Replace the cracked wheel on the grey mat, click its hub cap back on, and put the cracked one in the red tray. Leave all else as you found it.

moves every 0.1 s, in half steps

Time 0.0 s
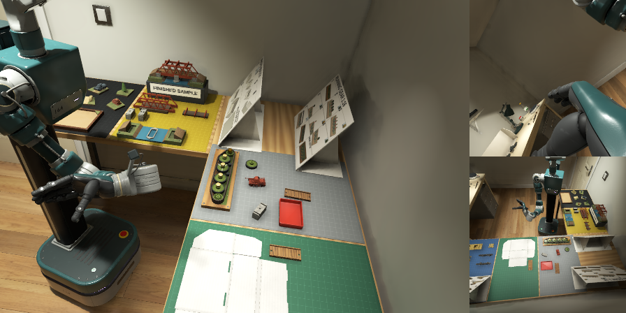C539 R408645369459501409409488541096t515488623i521606624m504606625r487607622l472604602e388690435

R500498503
hold
Ri501500500r500489501l500498501
R497500503i502500500m501500500r500458494l502476507
Ri502500500m502500500r502437467l506446496
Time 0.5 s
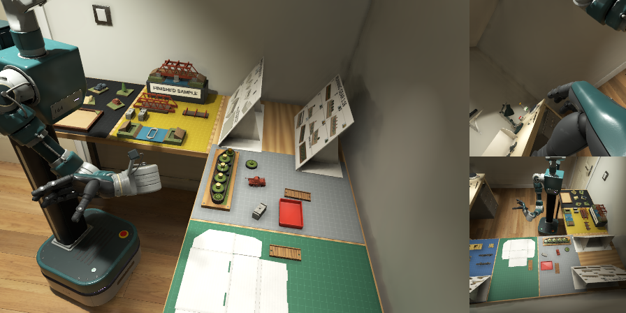C539 R408645369459501409409488541096t515488623i523605624m505606625r487576620l473588608e388690435

Rm502500500r503450448l507439468
Rl505462455
Rl501489465
Rl500500486
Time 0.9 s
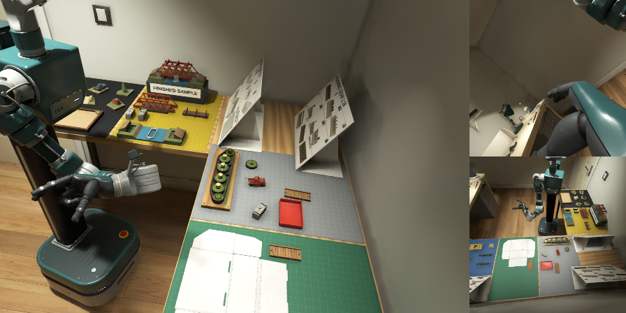C539 R408645369459501409409488541096t515488623i523606624m506606625r490539571l479537566e388690435

Rr500500498l501500496
R500494503r500501496l501501497
R500482503l500501497e501484499
R500468503l500501498e501468499
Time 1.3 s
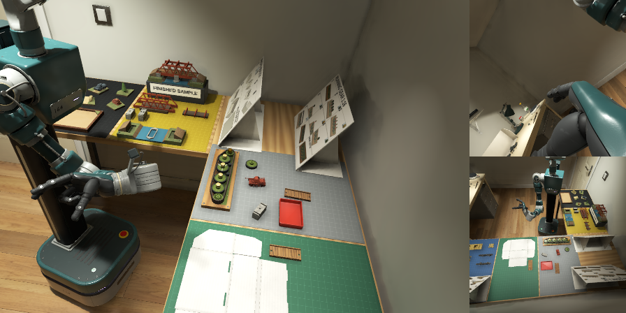C539 R409643369459501409409488541096t515488623i523606624m506606625r490540567l479539560e389689435

R497454503r500500499e501456499
R497444503e503452497
R497444503e503450497
R499448504e503450497
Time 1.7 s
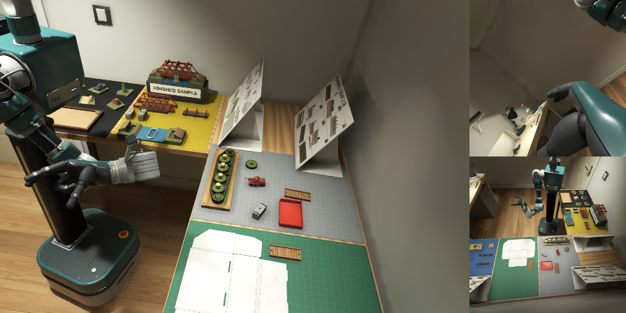C539 R408632369459501409409488541096t515488623i523606624m506606625r490540567l479539560e389680435

R499454504e500454500
R500454503e501454499
R499454501e501454499
R499456501e501454499
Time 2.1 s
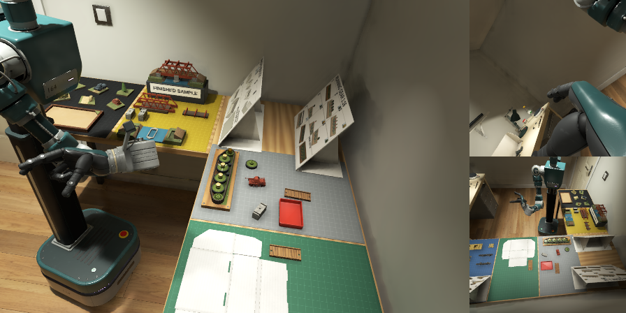C539 R408623369459501409409488541096t515488623i523606624m506606625r490540567l479539560e389671435

R497456503e500456500
R499458504e500456500
R499466504e496458501
hold
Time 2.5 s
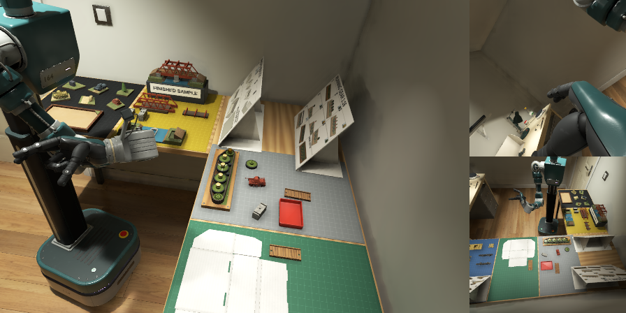C539 R408616369459501409409488541096t515488623i523606624m506606625r490540567l479539560e389662435

hold
hold
hold
hold
hold
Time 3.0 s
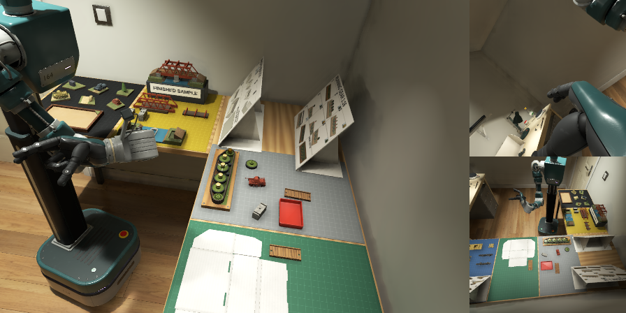C539 R408616369459501409409488541096t515488623i523606624m506606625r490540567l479539560e388661435

B500500502
B500499507
B500497515
B500496522
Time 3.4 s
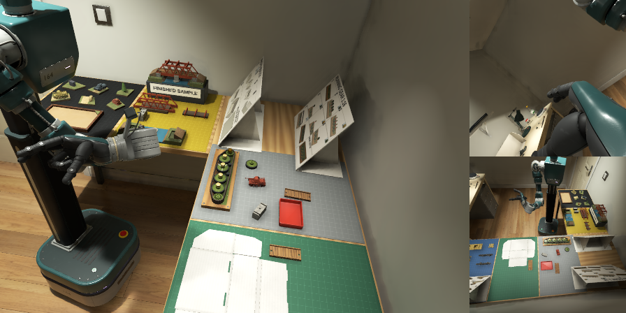C539 R410616370461501408409488539096t515488623i523606624m506606625r490540567l479539560e389661436

B500495529
B499494535
B499492542
B499491547
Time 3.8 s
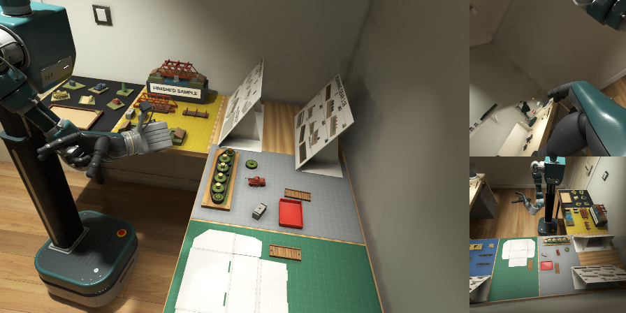C539 R421616376471501404405488529096t515488623i523606624m506606625r490540567l479539560e392661438

B500490553
B500490559
B500489564
B500488569
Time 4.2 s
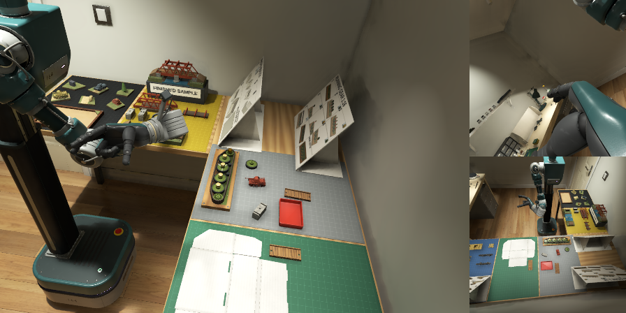C539 R436616386487501401402488513096t515488623i523606624m506606625r490540567l479539560e397661443

B500486573
B500486578
B500485581
B500485584
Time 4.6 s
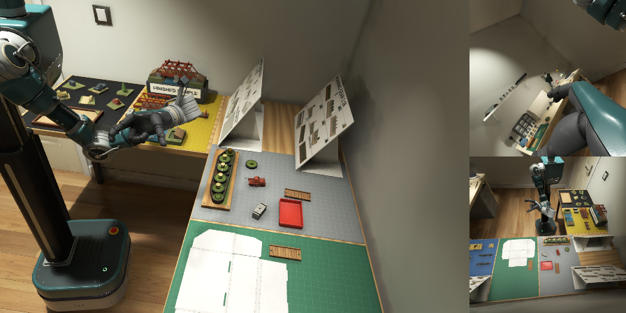C539 R451616401506501400401488494096t515488623i523606624m506606625r490540567l479539560e402661450

B500484586
B500484589
B500484591
B500484592
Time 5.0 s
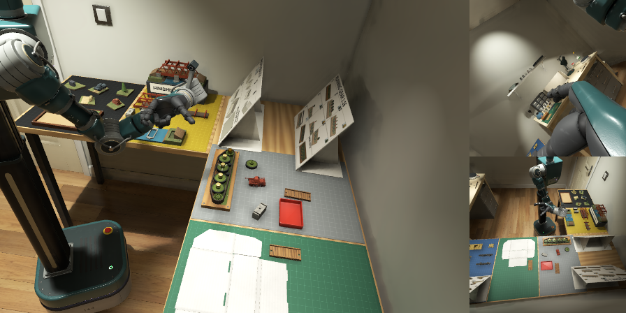C539 R465616424531501405406488470096t515488623i523606624m506606625r490540567l479539560e406661459

B500483592
B500483592
R497498500 B500483592
B500484591
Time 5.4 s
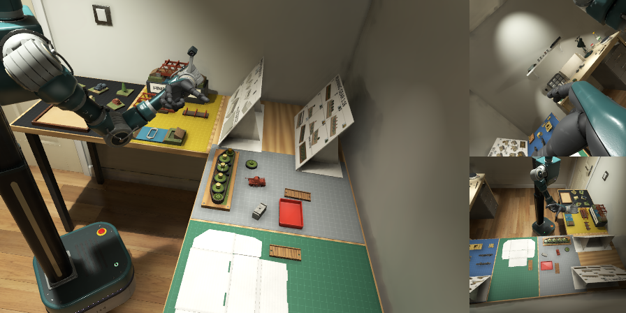C539 R474616450554501416416488446096t515488623i523606624m506606625r490540567l479539560e407661470

B500484589
B500485587
B500485585
B500485582
